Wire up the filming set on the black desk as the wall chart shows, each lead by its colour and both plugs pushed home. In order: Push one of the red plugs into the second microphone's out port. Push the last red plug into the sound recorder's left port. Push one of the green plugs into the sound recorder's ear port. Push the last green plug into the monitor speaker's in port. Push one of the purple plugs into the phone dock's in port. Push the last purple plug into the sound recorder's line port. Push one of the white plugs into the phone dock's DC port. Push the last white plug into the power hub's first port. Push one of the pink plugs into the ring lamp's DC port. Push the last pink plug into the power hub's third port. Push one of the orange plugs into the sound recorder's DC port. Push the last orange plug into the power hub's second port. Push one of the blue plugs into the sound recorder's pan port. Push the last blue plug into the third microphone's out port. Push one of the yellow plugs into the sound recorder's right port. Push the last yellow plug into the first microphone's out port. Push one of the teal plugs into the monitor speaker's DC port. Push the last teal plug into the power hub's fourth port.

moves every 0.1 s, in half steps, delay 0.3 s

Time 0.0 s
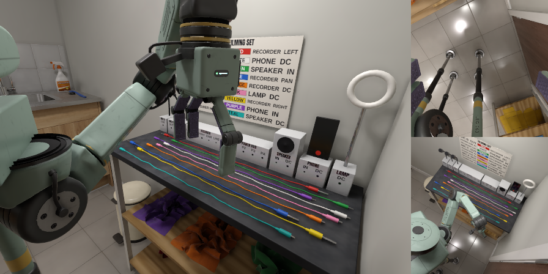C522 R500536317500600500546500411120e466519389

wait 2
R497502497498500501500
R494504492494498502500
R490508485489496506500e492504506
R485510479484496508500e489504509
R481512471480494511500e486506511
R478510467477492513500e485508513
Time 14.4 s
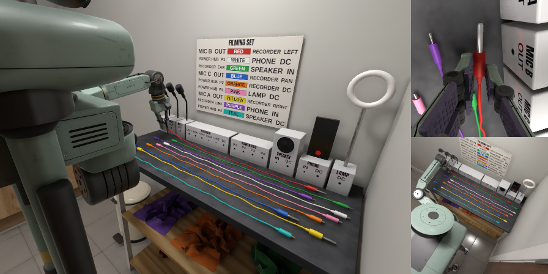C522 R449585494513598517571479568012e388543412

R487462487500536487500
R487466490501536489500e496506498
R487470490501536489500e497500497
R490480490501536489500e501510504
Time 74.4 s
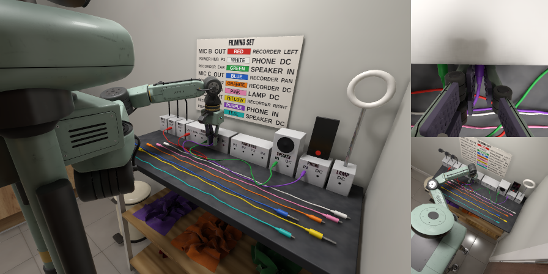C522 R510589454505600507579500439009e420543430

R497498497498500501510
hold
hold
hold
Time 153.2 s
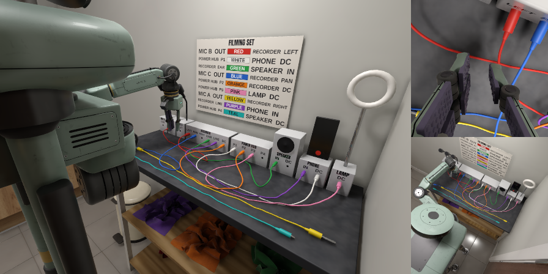C522 R463579472503599510596500471022e392540414

R458504496498462501500
R459502497500464500500
R459502497500462500500
R459502497500462500500
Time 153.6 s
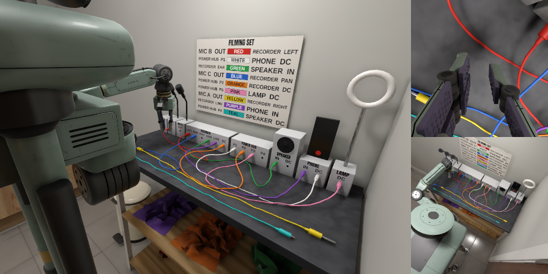C522 R454579471500599510600500498022e387539409

R459502497500464500500e484488477
R458502496500464500500
R459502494500464500500
R458504496498462501500
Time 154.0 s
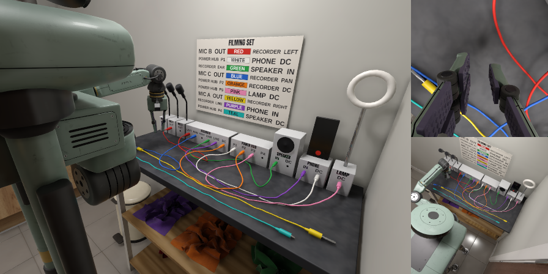C522 R446580471498599510597500525022e382538405

R459504497498464501500
R458504496500464500500e485494479
R452510495500462500500e481494474
R442520495500462500500e479500471
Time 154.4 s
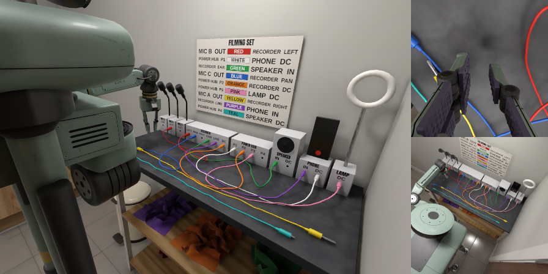C522 R437581470495599509587500550022e379537400

R435532496500468500500e475510469
R434540494500476500500
R448534496500484500500
R468524498500490500500
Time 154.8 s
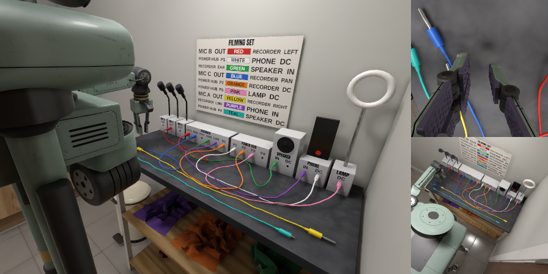C522 R428583469493599508572500569022e375536395

R486510499
hold
hold
hold
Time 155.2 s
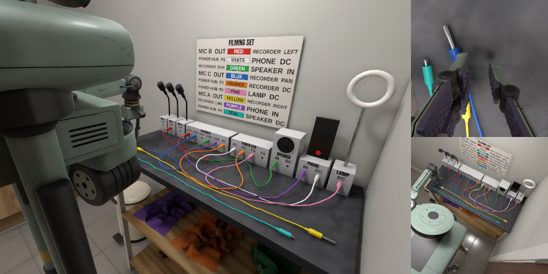C522 R416590468492599506562500578022e371540390

hold
hold
R500500503
hold
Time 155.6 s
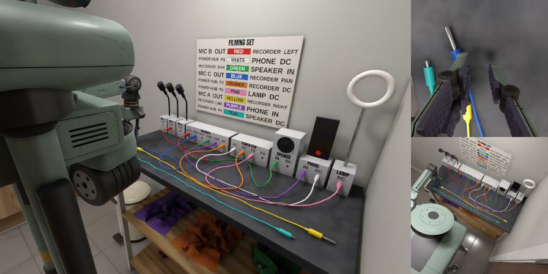C522 R416590468492599507562500578022e370540390

hold
hold
R499500496500494500500
R495500491500488500500
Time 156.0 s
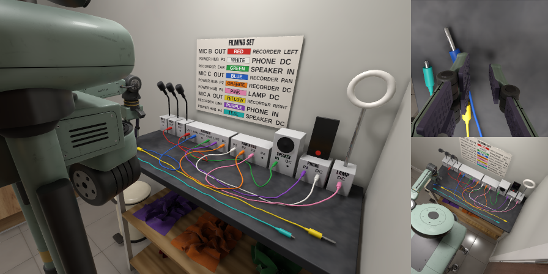C522 R416590468492599507562500578022e371540390

R490498485500482500500
R488498482500476500500
R488500482500476500500
R490500485500480500500e496490485
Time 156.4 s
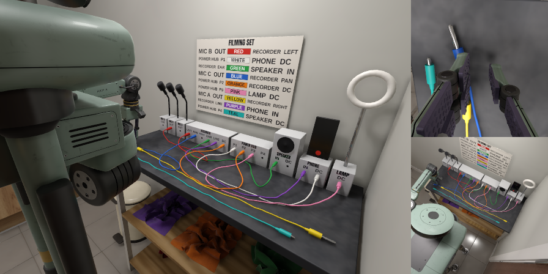C522 R416590467492599506559500581022e370540389

R491500489500486500500
hold
hold
hold
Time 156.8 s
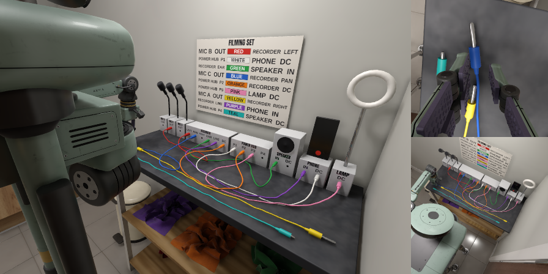C522 R413590463491599505544500590022e369539386

R500510497500494500500
R502520496500488500500
R500528497500490500500
R500532500500494500500
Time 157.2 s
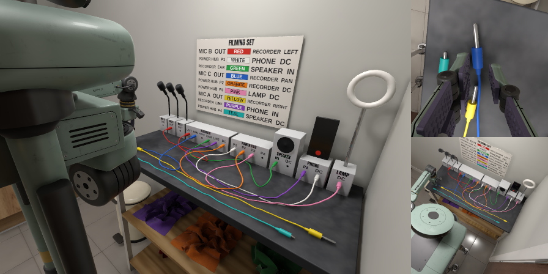C522 R413590463491599505542500591022e369538385

R497528500
R498518501
hold
R500504500
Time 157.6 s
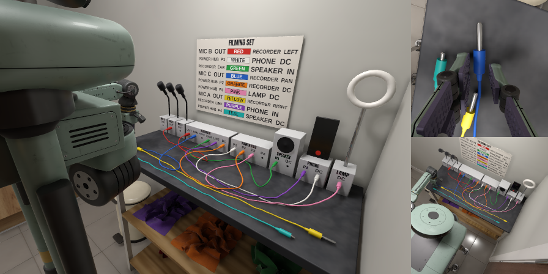C522 R413595463490599504537500593022e368541386

R500504500500500500478
hold
hold
R501504502500500500500
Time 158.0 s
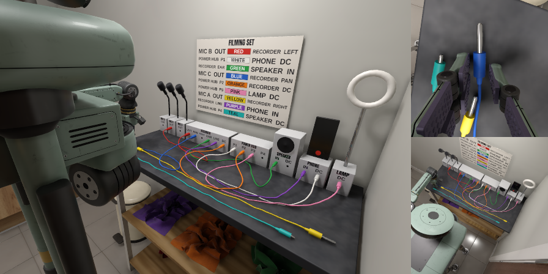C522 R413597463490599504536500593022e368542386

hold
hold
hold
hold
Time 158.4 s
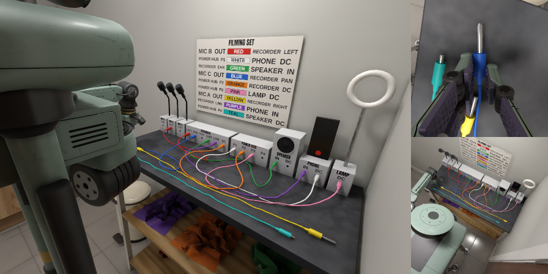C522 R413597462490599504536500593013e368542386

R501484502
R506466501500502500500e507476499
R510450500500512503500
R514446501499524506500
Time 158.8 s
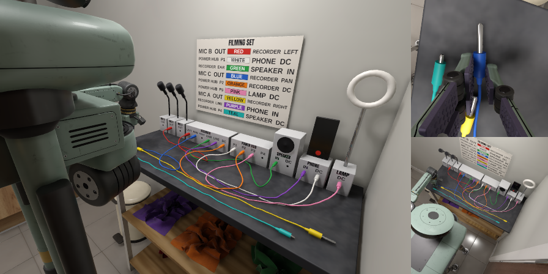C522 R413597462490599504536500593012e368542386

R517454505498532507500
R518460506498536507500
R518464506498538507500
R518466506498538507500e514482511
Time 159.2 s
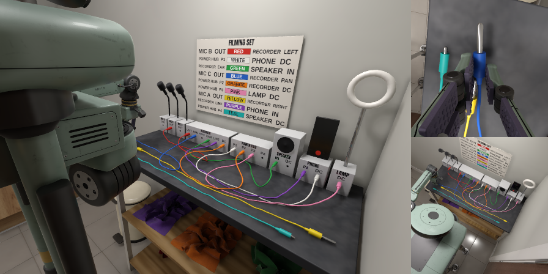C522 R415587463488599505547501588012e370537386

R517468505498536507500e514480511
R518466506498538507500e513482510
R518468506498536507500
R518468506498536507500
